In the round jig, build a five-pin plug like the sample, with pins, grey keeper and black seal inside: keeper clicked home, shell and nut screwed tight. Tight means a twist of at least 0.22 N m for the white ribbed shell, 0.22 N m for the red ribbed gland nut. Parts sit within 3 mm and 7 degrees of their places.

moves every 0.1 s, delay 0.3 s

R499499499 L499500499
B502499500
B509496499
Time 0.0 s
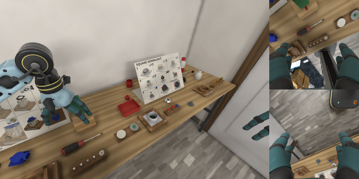C536 R616584300500600500400500495112t519434631i519566631m481566631r481434631e623530224 L441579311500600500600500505112t519566631i519434631m481434631r481566631e387557269 E497537

B518491499
B527486498
R502502503 B535482498
B542479497
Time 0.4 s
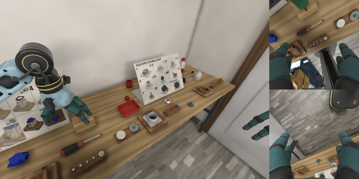C536 R616583301500600500400500495112t519434631i519566631m481566631r481434631e623531225 L441579312500600500600500505112t519566631i519434631m481434631r481566631e387557269 E497537

B548476497
B553474496
B557472496
B560470496
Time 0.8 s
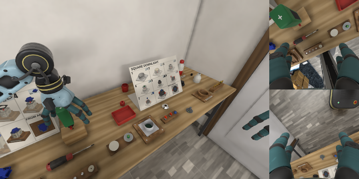C536 R616584301500600500400500495112t519434631i519566631m481566631r481434631e622531222 L441579312500600500600500505112t519566631i519434631m481434631r481566631e385557267 E497537

B562469496
B561469496
L500499498 B559471496
B556472496
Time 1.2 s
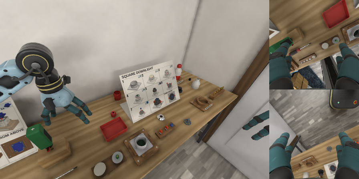C536 R616584301500600500400500495112t519434631i519566631m481566631r481434631e621531221 L441579312500600500600500505112t519566631i519434631m481434631r481566631e385557266 E497537

B552474496
B546477496
B540480497
B532484498
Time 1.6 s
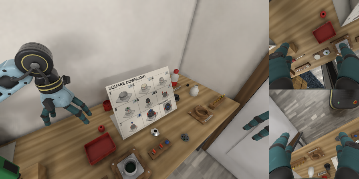C537 R616584300500600500400500495112t519434631i519566631m481566631r481434631e621530221 L441579311500600500600500505112t519566631i519434631m481434631r481566631e385557265 E497537

B524488499
B515493499
hold
hold
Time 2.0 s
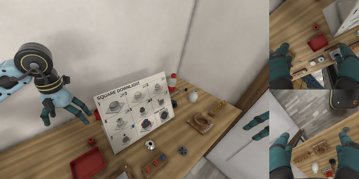C537 R616584300500600500400500495112t519434631i519566631m481566631r481434631e622530221 L441579311500600500600500505112t519566631i519434631m481434631r481566631e385557266 E497537

hold
R493502505500488500500t500512500i500488500m500488500r500512500 L492506509500502500500t500488500i500512500m500512500r500488500e498496498 B500500500
R486507513500474500500 L484514522500505500500e495493494
R476511521500457500500t500511500i500489500m500489500r500511500 L473523535500507500500t500489500i500511500m500511500r500489500e494489493
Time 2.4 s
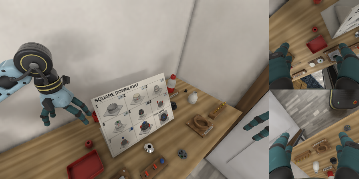C536 R616584300500600500400500495112t519434631i519566631m481566631r481434631e623530224 L441579311500600500600500505112t519566631i519434631m481434631r481566631e386557269 E497537

R469512525500446500500t500510499i500490499m500490499r500510499 L466527542500509500500t500489499i500510499m500510499r500490499e496491496
R465513527500439500500t500511500i500490500m500490500r500510500 L465532547501511500500t500489500i500511500m500511500r500489500e501497503
R464514528500436500500t500511500i500489500m500489500r500511500 L469534550501512500500t500489500i500511500m500511500r500489500
R464515529501436500500t500512500i500489500m500489500r500511500 L481538553502513500500t500488500i500512500m500512500r500488500
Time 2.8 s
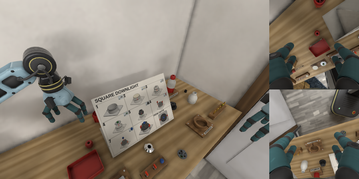C536 R611587305500600499407500463092t519446631i519554632m481554632r481446632e624534228 L436585319500600499600500499092t519554631i519445631m481446631r481555631e385555267 E497537

R465515529501436500500t500512500i500489500m500489500r500511500e488557550 L495540553502514500500t500494500i500511500m500511500r500488500
R464514529501436500500t500511500i500489500m500489500r500511500e485536544 L512541550502515500500t500495500i500504500m500504500r500496500
R464513528501437500500i500489500m500489500r500511500e484519540 L525540546502515500500t500496500i500505500m500505500r500495500
R469511523501446500500t500505500i500490500m500490500r500510500e486509533 L535539543502514500500t500496500i500505500m500505500r500495500
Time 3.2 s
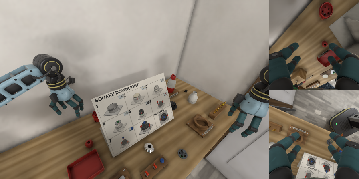C537 R599591315500600499457499410066t519460631i519542631m481542631r481458631e626555244 L427596336500600498599499485066t519540631i519458631m481458631r481542631e388555270 E497537

R476508518501458500500t500504500i500495500m500495500r500505500e489504524 L539538539502513500500t500487498i500519497m500519497r500481497
R486505510501475500500t500504499i500495499m500495499r500505499 L533537530502511500500t500495499i500507499m500507499r500493499
R494502504500488500500t500512497i500484496m500484496r500516496 L524533519502508500500t500502500i500498500m500498500r500502500
Rt500501500i500499500m500499500r500502500 L513522509
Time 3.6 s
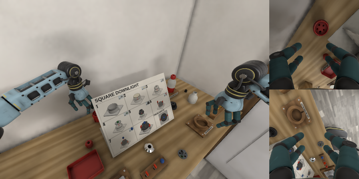C537 R588595324500600500524499403045t519469631i519531632m481531632r481469632e621565258 L435609352501600498595499469055t519535631i519464631m481464631r481535631e401559282 E497537

L506511503
hold
hold
Ri500501500m500501500r500498500 L499500499501500500500
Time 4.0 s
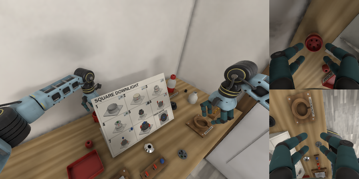C537 R586597326501600499540499408031t519476630i519523630m481523630r481478630e619565261 L443620358500600499592499461051t519534631i519467631m481467631r481533631e412563288 E497537

hold
hold
hold
hold
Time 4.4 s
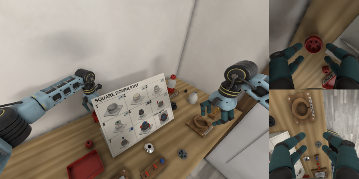C537 R586597326500600500539499408039t519472631i519528631m481528631r481473631e619565261 L443620359500600500592500461054t519535631i519465631m481465631r481535631e413563288 E497537

hold
R499498498 L500499498
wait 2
L499499499
L499499499
hold
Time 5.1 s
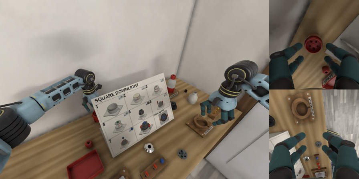C537 R585596325500600500539499408039t519472631i519528631m481528631r481472631e620565261 L443620359500600500592500461054t519535631i519465631m481465631r481535631e412563288 E497537

hold
L499509499
L499518500
L499524501
L500524500
L500516499
hold
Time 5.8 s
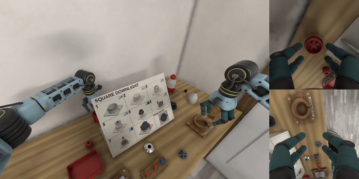C537 R585596326500600500539499408039t519472631i519528631m481528631r481472631e620565261 L443622359500600500592500461054t519535631i519465631m481465631r481535631e413564288 E497537

L499502499
hold
hold
hold
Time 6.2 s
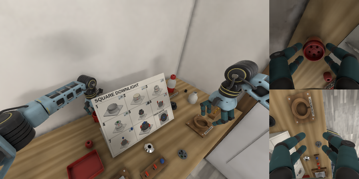C537 R585596325500600500539499408039t519472631i519528631m481528631r481472631e620565261 L443629359500600500592500461054t519535631i519465631m481465631r481535631e414567288 E497537

Lt500488500i500512500m500512500r500488500
hold
Lt500488500i500512500m500512500r500488500
Lt500498499i500504499m500504499r500496499
Lt500493498i500512497m500512497r500489497
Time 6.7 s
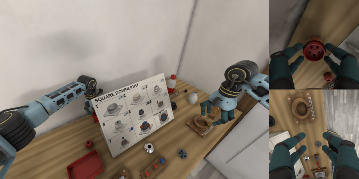C537 R585596325500600500539499408039t519472631i519528631m481528631r481472631e620565261 L443629359500600500592500461045t519530631i519469631m481469631r481531631e414567288 E497537

Lt500487496i500521493m500521493r500480493
Lt500486496i500521493m500521493
Lt500490497i500516495m500516495r500484495
L500499498
L500497498
L497491496
L491480492500499500500
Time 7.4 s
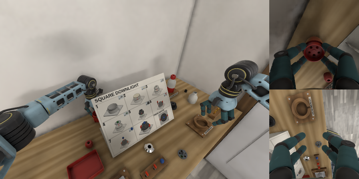C537 R585596325500600500539499408039t519472631i519528631m481528631r481472631e620565261 L443629359500600500592500461034t519525630i519475631m481475631r481525631e414567288 E497537

L480474482500498500500
L466474468500496500500t500489497i500517495m500517495r500483495
L457476455500494500500t500488496i500520493m500519493r500481493
L455477444499492500500t499486496i500522492m500522492r500478492
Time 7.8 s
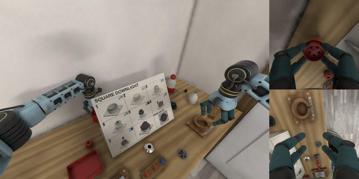C537 R585596325500600499539499408039t519472631i519528631m481528631r481472631e619565261 L441625358500600500592500461034t519525630i519475631m481475631r481525631e412566287 E497537

L469477436499489500500i500523492m500523492r500477492
L491477430498486500500t499486496
L515479429498484500500
L532481431498483500500
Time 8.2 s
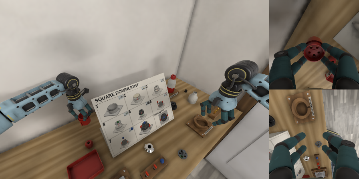C537 R586596325500600500539499408039t519472631i519528631m481528631r481472631e620565261 L428617343500600501595500468033t519524630i519475631m481475631r481524631e395563277 E497537

L542483433498483500500
L546483435498483500500
L552484440498482499500
L558485448499481499500
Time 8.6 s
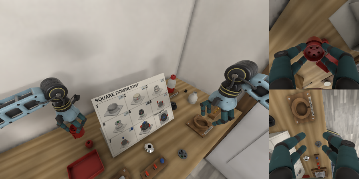C536 R586596326500600499539499408039t519472631i519528631m481528631r481472631e620565262 L433610321500600501599501485033t519524630i519475631m481475631r481524631e383561263 E497537

L566488461499480499500
L573491477499480499500e543502551
L578493492498480499500e556501557
L580495502499480499500e565499555
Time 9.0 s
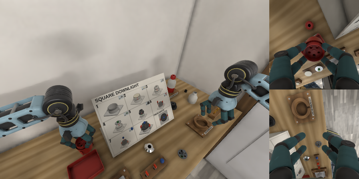C536 R586596326500600500539499408039t519472631i519528631m481528631r481472631e620565262 L451605302500600501600500506033t519524630i519475631m481475631r481524631e383560264 E497537

L573496506499482499500
L561497506500486499500
L542498504500490499500
L523499502
